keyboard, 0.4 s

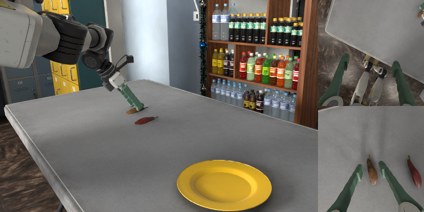R -108 352 1145, 50 82 29, 50 0 -86, 46. L -476 104 1106, 0 100 0, 81 0 -59, 124. Camera 1123, -1 30 95, 100 5 0

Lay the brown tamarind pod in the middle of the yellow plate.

R> f9 s1 e1
